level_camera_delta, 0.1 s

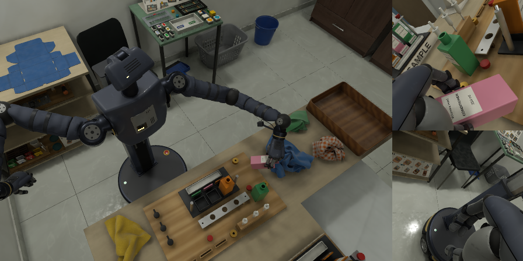R -705 1036 388, 0 100 0, 6 0 100, 20, tips 14 29 124, 23 65 125, 6 64 125, -10 40 66, -21 39 60. L 378 1151 579, -8 99 -10, 16 11 98, 44, tips 15 -17 124, 23 -75 125, 6 -75 125, -10 -43 56, -22 -42 51. Base. Camera 2056, 1 83 55, 100 -1 0

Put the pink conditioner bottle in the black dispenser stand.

R500500500 L478485496489513481486t503460487i498521495m500521493r500500500l501501501 B500500500
